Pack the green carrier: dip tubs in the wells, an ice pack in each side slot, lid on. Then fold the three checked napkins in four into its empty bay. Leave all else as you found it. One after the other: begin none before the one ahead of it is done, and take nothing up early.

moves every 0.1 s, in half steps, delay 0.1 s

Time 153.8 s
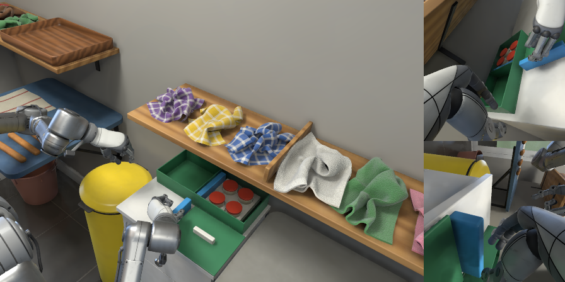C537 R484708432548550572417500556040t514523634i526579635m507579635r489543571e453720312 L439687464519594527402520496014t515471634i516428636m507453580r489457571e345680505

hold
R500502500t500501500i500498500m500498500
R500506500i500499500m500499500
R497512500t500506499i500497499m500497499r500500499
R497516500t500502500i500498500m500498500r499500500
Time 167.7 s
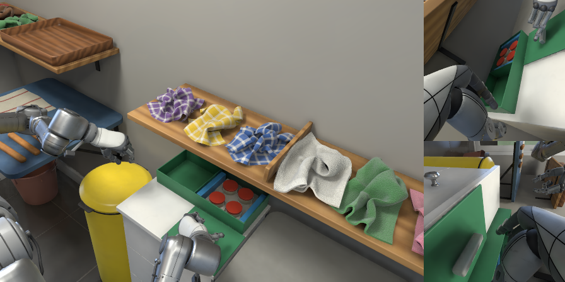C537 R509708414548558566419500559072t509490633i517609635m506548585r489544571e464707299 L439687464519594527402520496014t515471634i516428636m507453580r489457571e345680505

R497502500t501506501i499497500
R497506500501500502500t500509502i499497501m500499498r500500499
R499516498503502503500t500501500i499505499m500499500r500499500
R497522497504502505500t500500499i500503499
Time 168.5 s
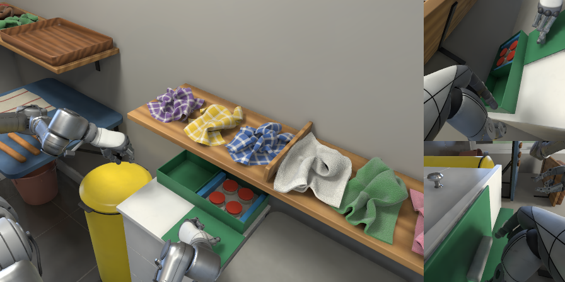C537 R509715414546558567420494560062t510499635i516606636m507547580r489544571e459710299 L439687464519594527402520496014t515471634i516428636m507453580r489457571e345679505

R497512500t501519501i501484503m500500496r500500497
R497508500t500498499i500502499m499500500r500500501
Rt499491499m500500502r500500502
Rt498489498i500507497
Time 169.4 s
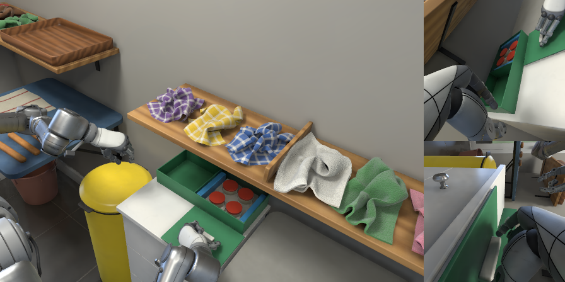C537 R509718414546557567420494560060t510499633i516602635m507547580r489544571e458711299 L439687464519594527402520496014t515471634i516428636m507453580r489457571e345679505

Rt501506500i500494500
Rt501507500i500493500
Rt501507500i500493500
Rt500508501i500492501
Rt501521500i501479500m500500497r500500497
Rt502534497i502466497
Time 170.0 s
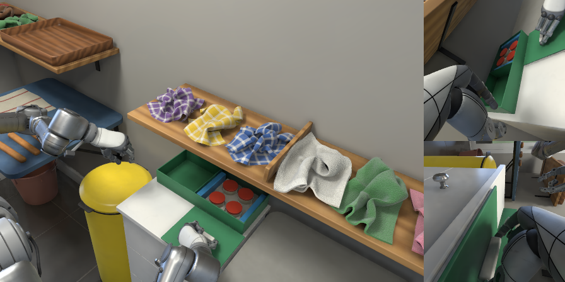C537 R509718414546557567420494560050t511505634i516596635m507547580r489544571e458711299 L439687464519594527402520496014t515471634i516428636m507453580r489457571e345679505

Rt502538495i503463495m500500496r500500497
Rt502538495m500500497r500500497
Rt502538495m500500497r500500497
Rt502538495m500500497r500500497
Rt502538494m500500497r500501497
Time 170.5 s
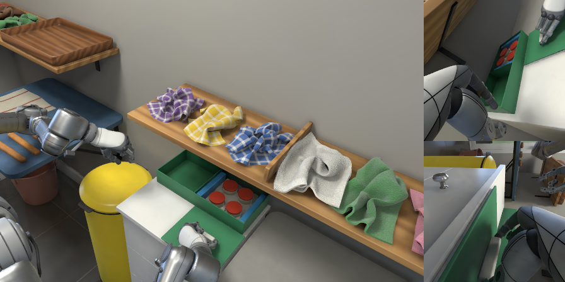C537 R509718414547557567420494560049t511506634i516595636m507547575r489544566e458711299 L439687464519594527402520496014t515471634i516428636m507453580r489457571e345679505

Rt502538494m500500497r500501497
Rt502537495m500500497r500501497
R497494500t502537495m500500497
R497486500t502537495m500501497r500501498
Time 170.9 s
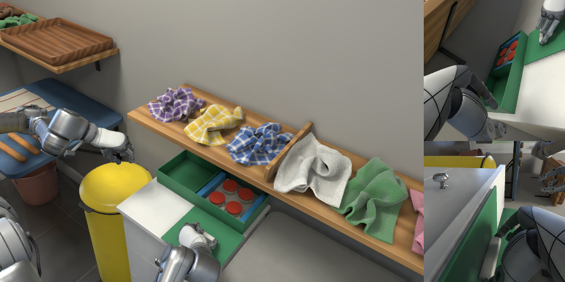C537 R509718414546558567420494560049t511506634i516595636m507547571r489545562e458711299 L439687464519594527402520496014t515471634i516428636m507453580r489457571e345680505

R497474497t502537495e507498505
R496464495t502537494r500501499
R495458497t502537494
R496458498t502537495
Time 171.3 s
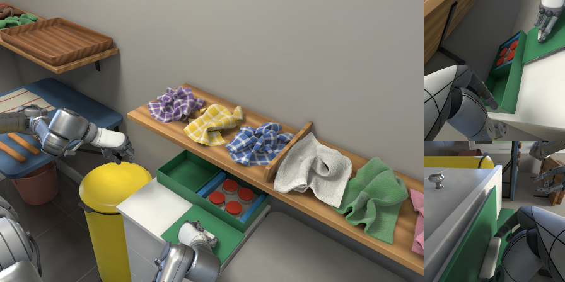C537 R508713414546558567420494560050t511506634i517595636m507548568r489546560e460710299 L439687464519594527402520496014t515471634i516428636m507453580r489457571e345679505

R496458498t502537495
R497460500t502537495
R497464500t502537495
R497468500t502537495
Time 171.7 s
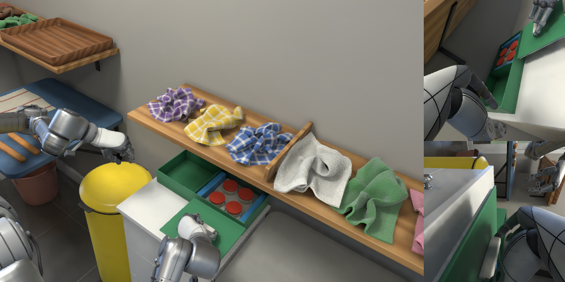C537 R508705413546558567420494560050t511506634i517595636m507548568r489546560e464707298 L439687464519594527402520496014t515471634i516428636m507453580r489457571e345679505

R497476500t502537495
R497484500t502537495
Rt502537495
Rt502537495
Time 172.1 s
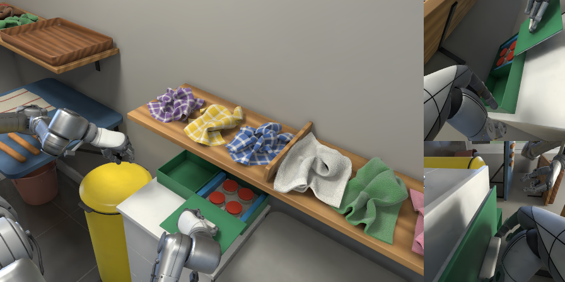C537 R508700413546558567420494560050t511506634i517595636m507548568r489546560e465706298 L439687464519594527402520496014t515471634i516428636m507453580r489457571e345679505

Rt502537495
Rt502537495
R498496501t502537495
R504496507t502537495
R510496515t502537495
R518498529t502537495e518506537
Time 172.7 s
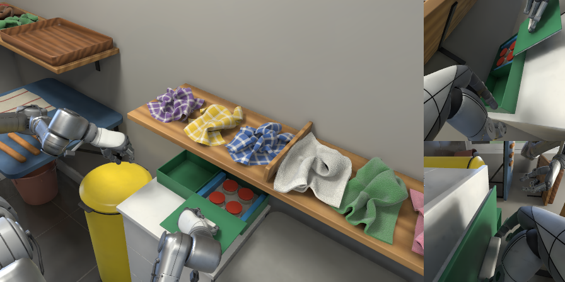C537 R509700414546558567420494560050t511506634i517595636m507548568r489546560e467706300 L439687464519594527402520496014t515471634i516428636m507453580r489457571e345679505

R525496544500502500500t502537495
R531496550t502537495
R531496550500502500500t502537495
R531494550t502537495
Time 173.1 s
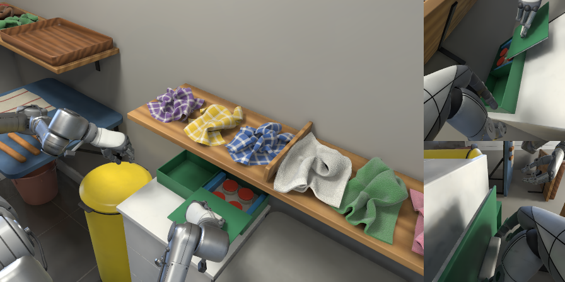C537 R515700423547558567421494561050t511506634i517595636m507548568r489546560e472706310 L439688464519594527402520496014t515471634i516428636m507453580r489457571e345680505

R531494550501502502500t502537495
R529496551t502537495
R529496551t502537495
R527496552t502537495e520496559
